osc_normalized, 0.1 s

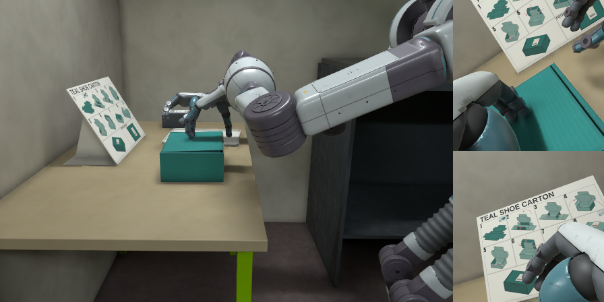R 924 -243 917, 26 81 -53, 95 -13 28, 43, tips 21 26 154, 30 89 155, 6 89 155. L 748 -109 901, -2 -1 -100, -97 -24 2, 106, tips 21 4 153, 30 -121 154, 6 -123 155. Base. Camera 441 1116 1217, 19 -94 -29, -98 -20 1

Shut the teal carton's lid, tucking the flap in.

[-0.094, -0.055, 0.015, 0.049, -0.094, 0.023, 0.44, 0.006, 0.038, 0.000, 0.000, -0.023, 0.000, 0.000, -0.015, -0.006, -0.004, 0.001, -0.003, -0.001, 0.005, -0.002, -0.75, 0.000, 0.000, 0.000, 0.000, 0.000, 0.000, 0.000, 0.000, 0.000, 0.000, 0.000, 0.000]
